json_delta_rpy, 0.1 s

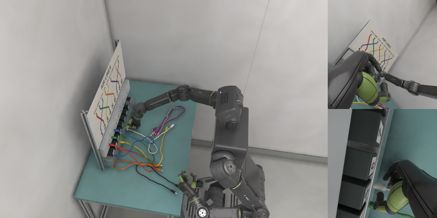R 669 -167 40, 49 66 -57, -5 -63 -78, 18, tips 17 24 106, 17 69 107, 7 44 73, -10 41 62, -22 41 57. L 210 181 249, 8 -99 9, -87 -11 -49, 17, tips 17 -25 106, 17 -69 108, 6 -44 75, -10 -40 66, -21 -39 59. Base. Camera 167 995 1746, 13 -63 -77, -98 -18 -2

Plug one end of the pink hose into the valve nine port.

{"right": {"position": {"x": -0.3, "y": -1.0, "z": 0.7}, "grip": 0.18}}
